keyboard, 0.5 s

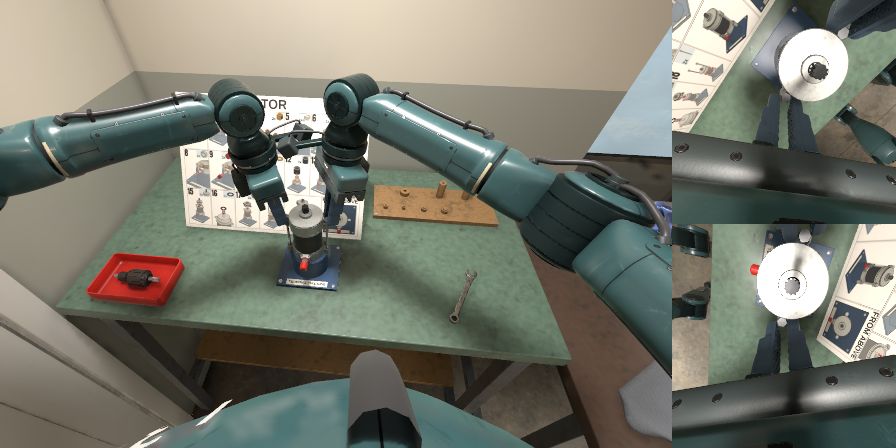R -8 394 405, -14 99 -7, -35 1 94, 10. L -102 395 407, 14 99 5, 35 0 -94, 11. Base. Head 6 46. Camera 1397, 0 72 70, 100 0 0

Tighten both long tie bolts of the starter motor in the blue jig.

R> a1 s9 e50 l1 x6 L> d1 w9 e50 x11
